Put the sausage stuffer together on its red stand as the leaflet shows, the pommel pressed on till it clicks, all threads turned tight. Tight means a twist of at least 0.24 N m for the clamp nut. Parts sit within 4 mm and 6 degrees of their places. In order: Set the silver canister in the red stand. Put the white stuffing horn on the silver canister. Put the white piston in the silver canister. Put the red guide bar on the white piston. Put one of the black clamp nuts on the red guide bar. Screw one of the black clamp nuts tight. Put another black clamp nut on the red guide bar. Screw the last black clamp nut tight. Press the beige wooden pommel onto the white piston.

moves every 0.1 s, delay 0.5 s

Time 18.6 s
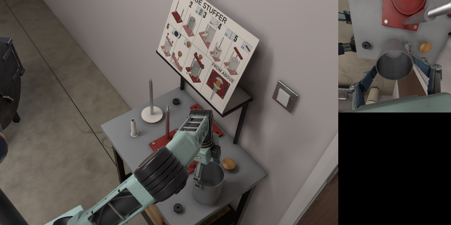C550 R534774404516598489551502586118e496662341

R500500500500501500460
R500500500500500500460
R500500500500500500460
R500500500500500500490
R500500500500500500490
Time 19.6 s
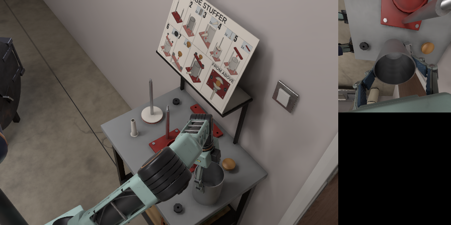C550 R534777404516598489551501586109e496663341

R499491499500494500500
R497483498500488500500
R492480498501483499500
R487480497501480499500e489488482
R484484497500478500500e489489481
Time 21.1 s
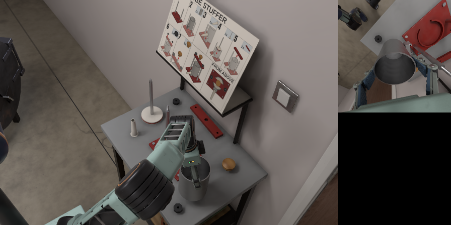C550 R518764403519598504474501597109e486653326

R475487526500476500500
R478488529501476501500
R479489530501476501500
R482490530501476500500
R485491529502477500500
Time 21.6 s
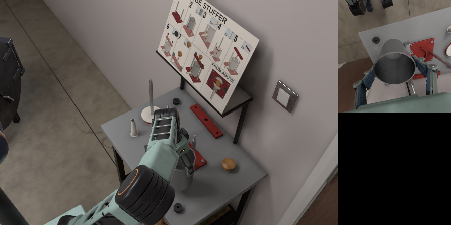C550 R504759413515598513433501574109e488654324

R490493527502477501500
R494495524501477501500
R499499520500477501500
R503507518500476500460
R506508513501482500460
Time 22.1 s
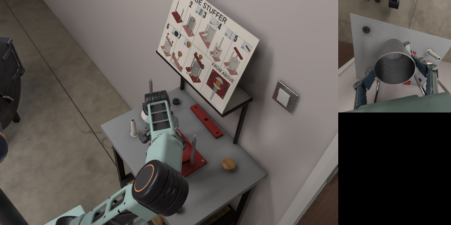C550 R493755429507598517407501536109e496661332

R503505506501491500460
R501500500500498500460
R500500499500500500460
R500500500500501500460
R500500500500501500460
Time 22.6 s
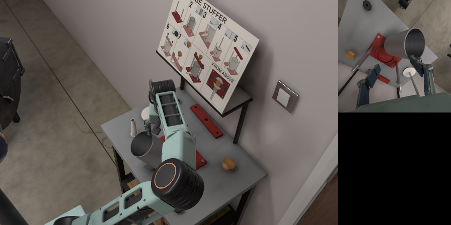C550 R493755440498598520400499495090e505672340

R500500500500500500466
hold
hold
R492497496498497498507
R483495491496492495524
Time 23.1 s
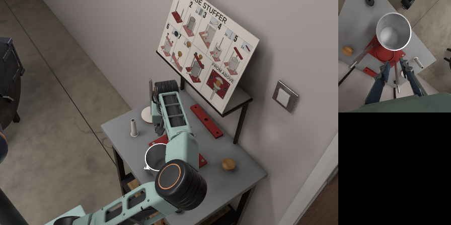C550 R493755440497598520400499493020e505672340

R473492486493486490500
R468491483490481486540
R467493481488477483535
R469497479487475482540
R472500478486475481540
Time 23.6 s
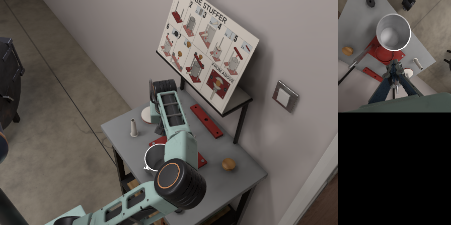C550 R490754438500599517401502488006e504670340

R474503479486475482540e477489522
R480504482487477484537e481493521
R485504485489479485539e482494520
R488501490489481486500e483496520
R492500494489481487519
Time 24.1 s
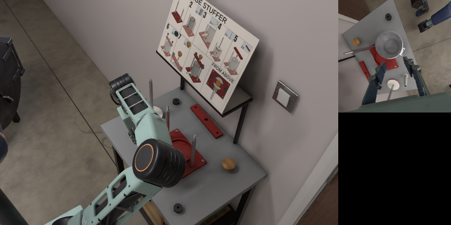C550 R473752427528596502420524445075e490659349

R497501498490482487500
R502502500491484488505
R506506501493486490500
R509508501495490493500
R506506500497495497500
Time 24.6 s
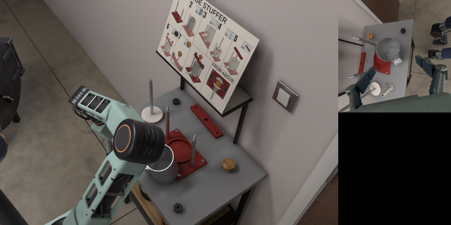C550 R466753420554584499457527414133e480656360

hold
R500500500500500500500
hold
R501501500500500500496
R505506500
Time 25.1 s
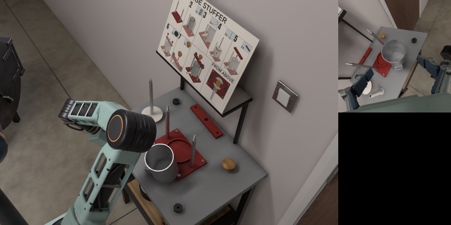C550 R469756420567574504481522404138e476658366

R511513500500500500490
R517520501e512511504
R521524500501500500493e515513505
R520524500e513512504
R517520501501499500495e511510503
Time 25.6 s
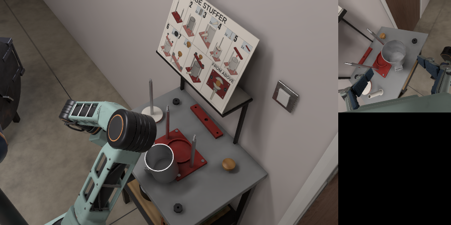C550 R470757420567574504481522404134e477658366

R514516501
R511512500
R505506500
hold
hold
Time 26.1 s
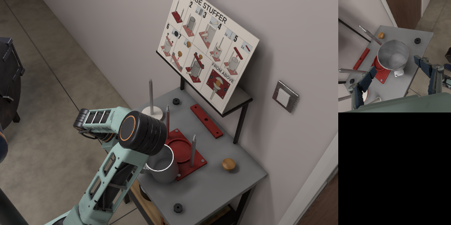C550 R479768420567574504482522404118e484664368

R500500500500500500460
R500500500500500500460
R500500500500500500460
R500500500500500500460
R500500500500500500490
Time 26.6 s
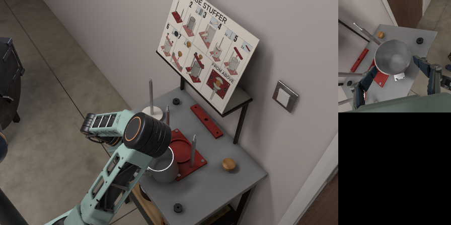C550 R482772420567574505482523404118e485666369

R500500500500500500490
R500500500500500500490
hold
hold
hold
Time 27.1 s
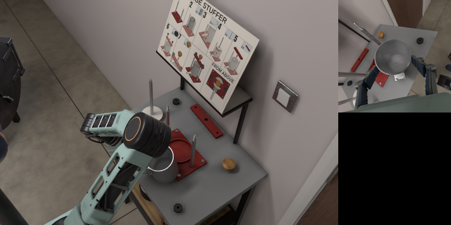C550 R482772420567574505482523404105e485666369

hold
R501490500499498500500
R502480502498495500500
R505472506497488500500
R506469510496482500500e500485469
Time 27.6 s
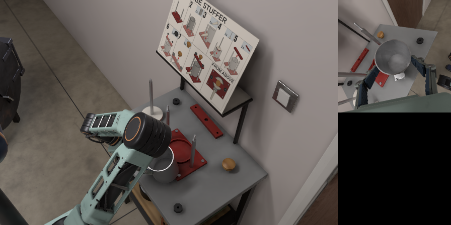C550 R482772420567574505482523404105e485666369

R508474513495479500500
R509482516494479501500
R511489519494480500500
R512493521495480500500
R514496522495480501500
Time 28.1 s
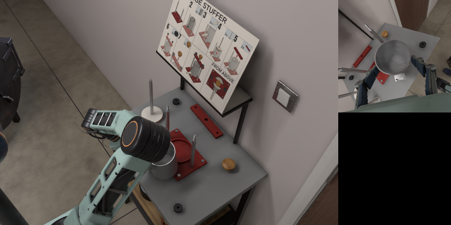C550 R484762423564576511498516401105e485660358

R517498523495480501500e519513490
R521504524495481501500
R523509522496484501500
R519510516498490500500
R512509510499495499500
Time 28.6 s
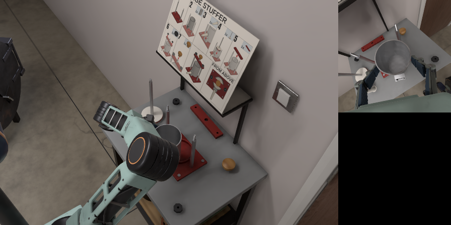C550 R490758433553581525536505407105e491660348

R505505504500498499500
hold
hold
hold
R499497500
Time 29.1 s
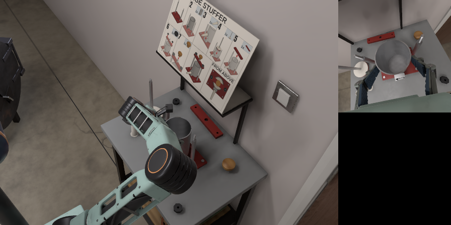C550 R500763444545584531558500418105e500668348

R501498501
R504500503500499500500
R504502503500499501500
R502501501
R500500500
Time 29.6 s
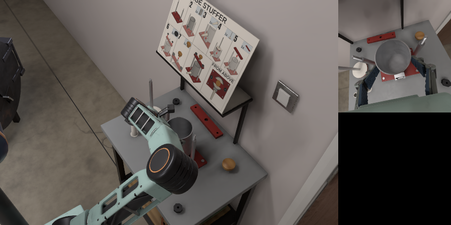C550 R501764444544584532558500419105e500669348

hold
hold
hold
R499497499
hold
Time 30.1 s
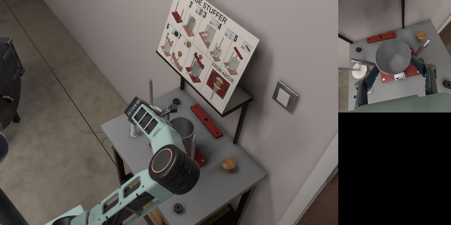C550 R502765446543584532559500419105e502670348

R499497499
hold
R499497499
hold
hold
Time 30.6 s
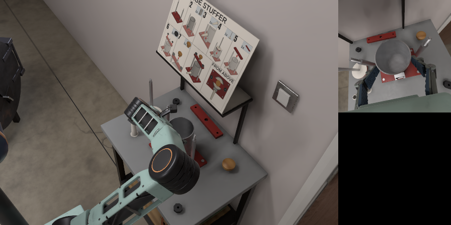C550 R502766446543585532559501419105e502670348

R499498499
R499499499
R500502499500501500500
R500505499e504506503
R499507499e504507503
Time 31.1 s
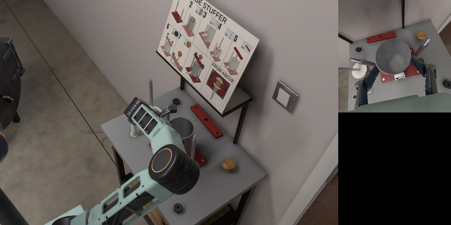C550 R502766445543584532559501419105e502670348

R499507499e502504503
Re500501502
hold
hold
R500500500500500500516
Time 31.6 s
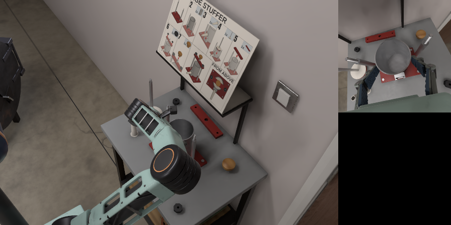C550 R502769445543585531558500419105e503673349

hold
hold
hold
hold
hold
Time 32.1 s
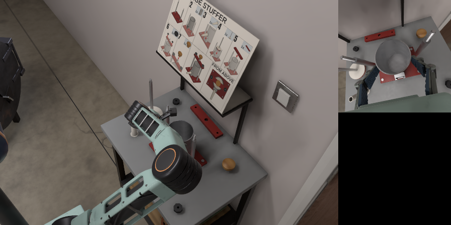C550 R502770446543585531558500419108e503673350

hold
hold
hold
R500501500
hold
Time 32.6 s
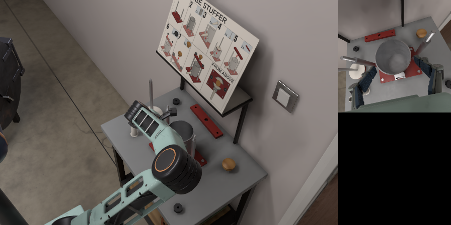C550 R502770445543585531558500419121e503673350

hold
hold
R496491497
R491482493501501500496
R485479491503505504500
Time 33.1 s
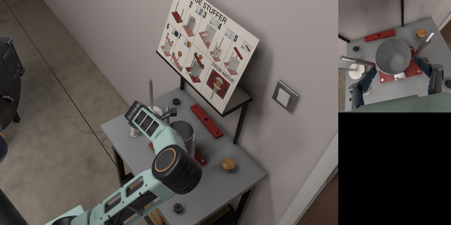C550 R502770445543585531558500419121e503673350

R482482492505510510484
R476490493507517515500
R469498493509521519474
R463506496511524522500e507506493
R462512498512526524473
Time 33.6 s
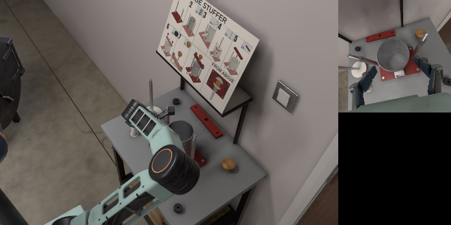C550 R498764443542585532556503417117e501669347

R464516503512526524500
R468518507512526524486
R473519510512526524500
R477518513512526524491e513518503
R480517514512526524500e514521502
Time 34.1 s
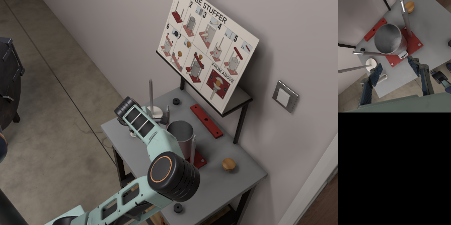C550 R481764440523591534512532406076e503669342

R483516514512525523496e515522501
R486512512512524522500e516525499
R488508511512524522500e519532497
R490505508511525522500e521540494
R491503507512525522497e522549493
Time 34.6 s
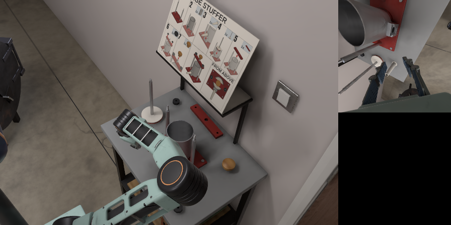C550 R467774445503588547450543424057e508677344

R492503509512525522500e521559496
R493504511512524522500
R496507514509520518500
R499509514506514512500
R499507509504507506500
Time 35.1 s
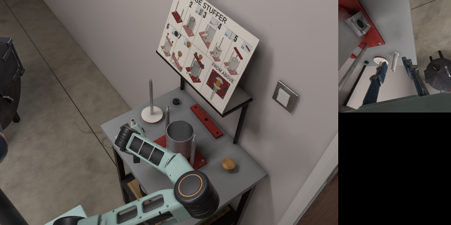C550 R461778451496576565410525465050e518696342

R500503503502503502500
hold
hold
R500505506500499500497
R500511513500499500493
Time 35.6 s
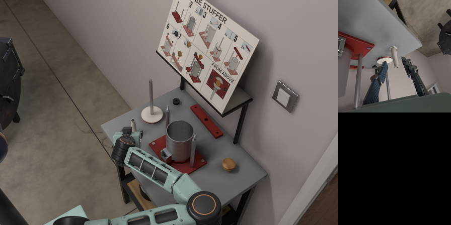C550 R458782457498565576400500497050e523722344

R499516519
R499519522499500500495
R499519522
R500517519500500500497
R500513514
